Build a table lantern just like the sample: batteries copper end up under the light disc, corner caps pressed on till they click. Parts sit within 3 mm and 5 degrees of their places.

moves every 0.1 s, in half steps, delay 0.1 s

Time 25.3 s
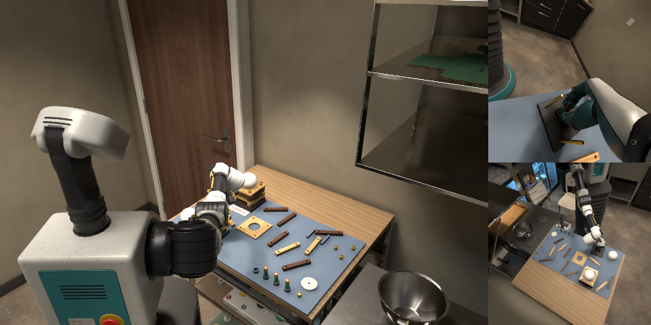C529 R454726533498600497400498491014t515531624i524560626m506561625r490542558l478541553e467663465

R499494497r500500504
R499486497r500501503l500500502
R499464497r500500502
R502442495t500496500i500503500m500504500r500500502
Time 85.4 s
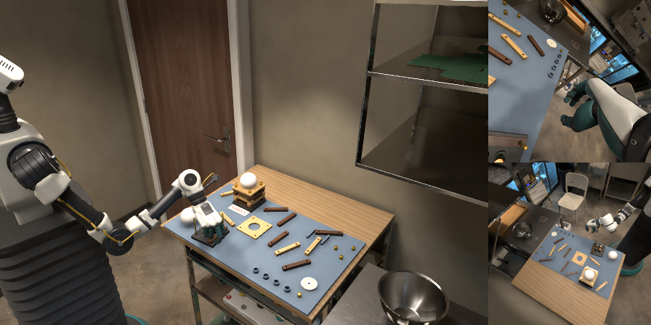C529 R463712501498600500566501425025t514527625i524567625m506567625r490541566l479539559e382697487

B503491516
B506482533
B510474549
B513468561
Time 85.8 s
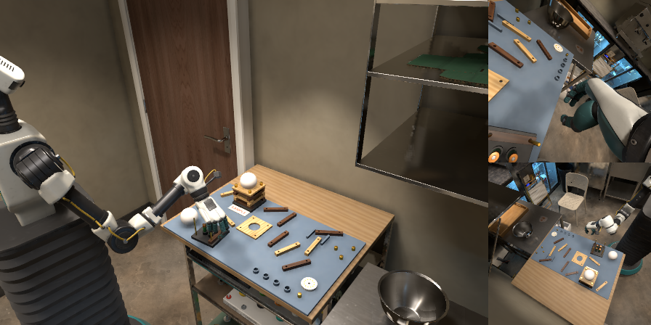C529 R467711509499600499571500429025t514527625i524567625m506567625r490541566l479539559e386697488

B514464567
B514464568
B513467564
B511472554
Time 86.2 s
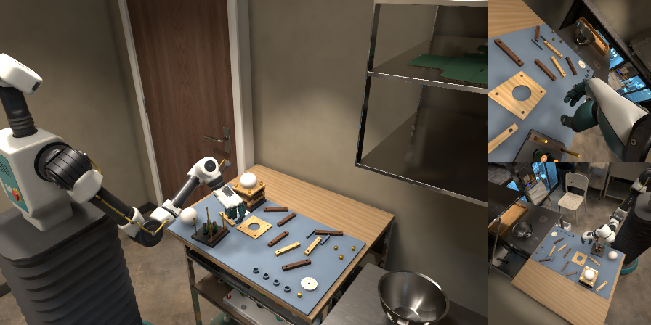C529 R482713534498600499584501446025t514527625i524567625m506567625r490541566l479539559e408697498

B508480539
B505489522
hold
hold
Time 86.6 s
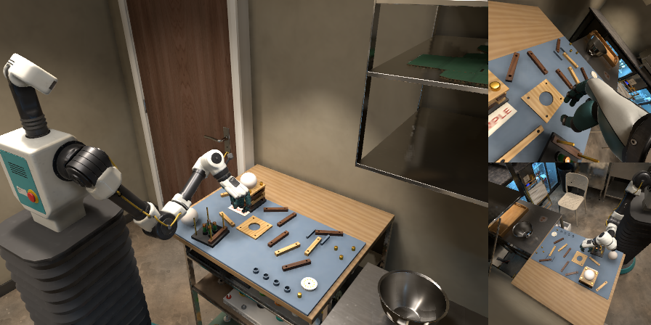C529 R485712545498600499588501453025t514527625i524567625m506567625r490541566l479539559e413697503

hold
hold
hold
hold
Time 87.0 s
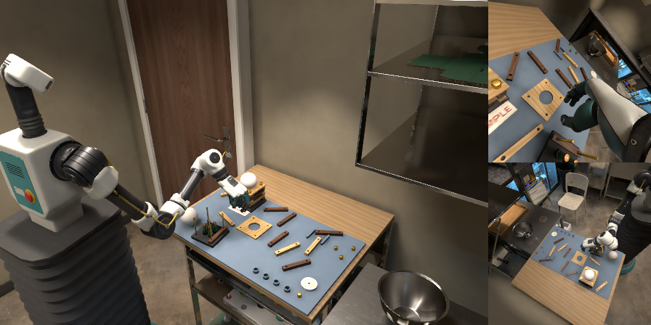C529 R484712545499600499588501453025t514527625i524567625m506567625r490541566l479539559e413697503

hold
hold
hold
R512498479500508500500
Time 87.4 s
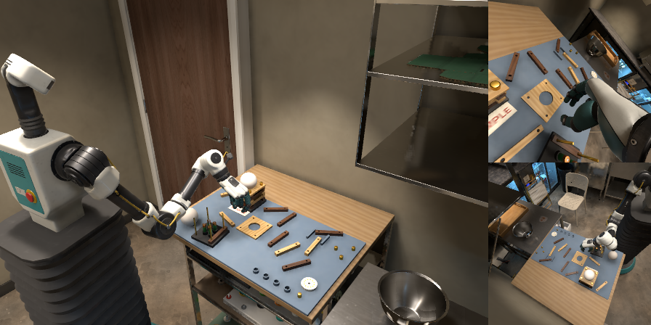C529 R484712545498600499588501452025t514527625i524567625m506567625r490541566l479539559e414697503

R530502456500516500500
R553506425501528498500
R569510404501536498500
R578510388501542498500
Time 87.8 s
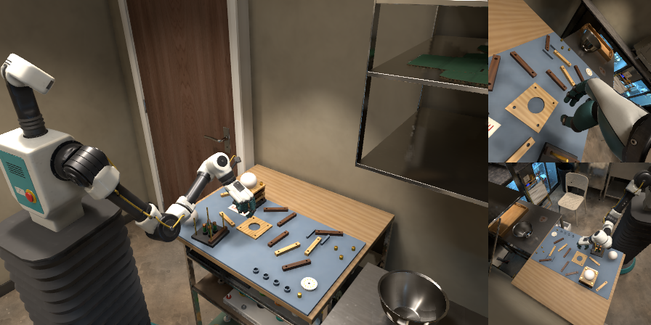C529 R493714532499600500579501439025t514527625i524567625m506567625r490541566l479539559e422694493

R579510386500544500500
R579508386501546498500
R579508386499546497500
R581508385499546497500
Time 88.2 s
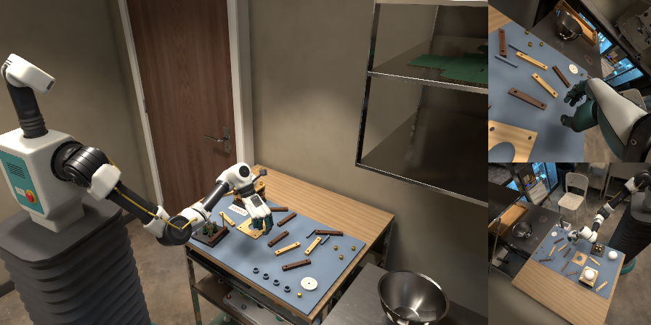C529 R507716513499600500560501420025t514527625i524567625m506567625r490541566l479539559e431688482

R581510387499544497500
R570522400501538498500
R554536421501530498500
R529546454498518499500
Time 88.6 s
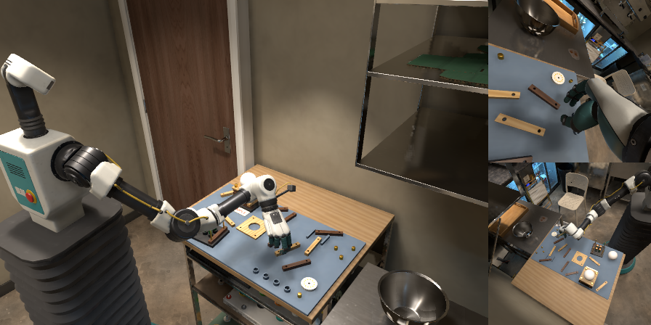C529 R522720492500600501536501407025t514527625i524567625m506567625r490541566l479539559e440678477

R510548483
R498534499
hold
hold
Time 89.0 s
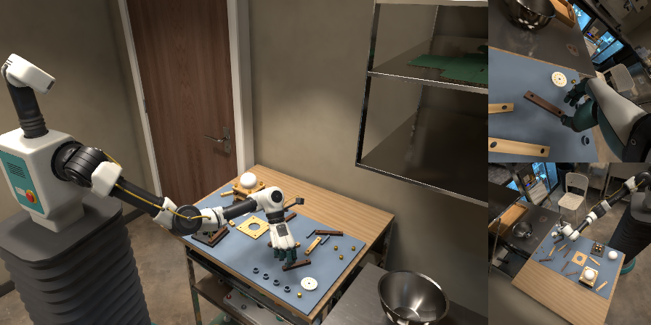C529 R525729488500600500530500405025t514527625i524567625m506567625r490541566l479539559e441677482

hold
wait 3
R497494501
hold
R496494500
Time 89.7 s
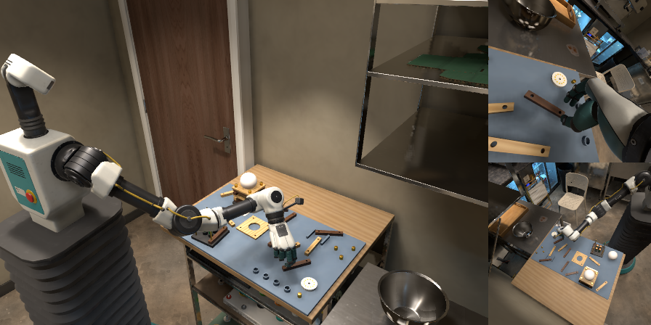C529 R525729488500600500531500405025t514527625i524567625m506567625r490541566l479539559e441678482

R496496500
hold
R497504501
R496520500
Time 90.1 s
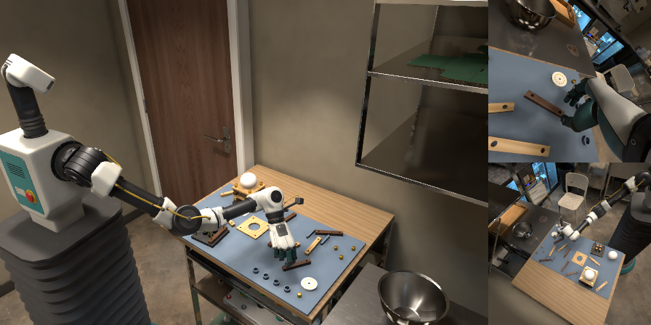C529 R525729488500600500531500405025t514527625i524567625m506567625r490541566l479539559e441678482

R496534500501500498500
R496540500
R497534501t501506500i500495500m500495500
R497520501
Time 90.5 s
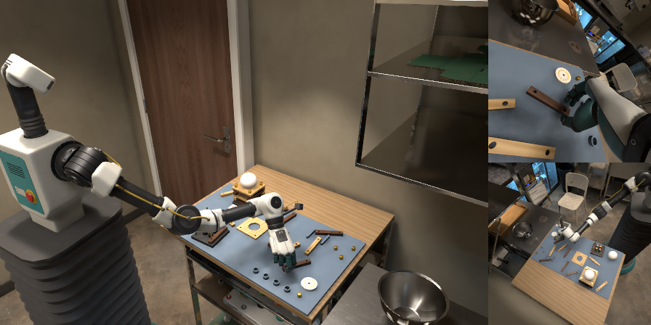C529 R525737488500600500531500405023t515528625i524566625m506566626r490541566l479539559e440679486

Rt500506500i500495500m500495500
Rt500505500i500495500m500494500
Rt500505500i500495500
Rt500502499i499499499m500499499
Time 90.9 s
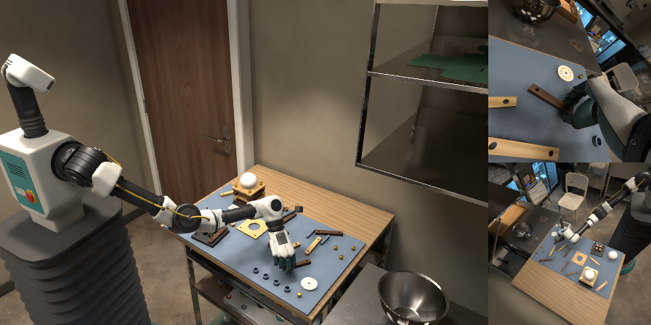C529 R525738488501600500531500405014t515532625i524561626m506561626r490541566l479539559e440679487

Rt501507498i499498499m500498498r500500499l500500499
R496494500t501512496i499496498m500496497r500500497l500500497
R494472504
R491450509502498501500i499494499m500495498r500500497
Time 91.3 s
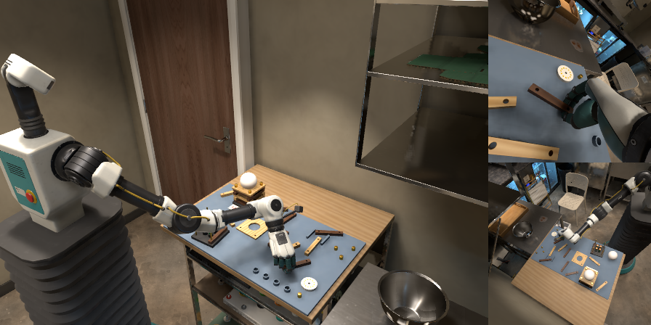C529 R525737489501600500531500405012t515534624i524561625m506561625r490541563l479540557e440679486

R487446519505484509500r500500497l501501498
R481458529510468517500i499494498l501501498
R472468544513454525500r500500497l500501498
R467474555516448529500
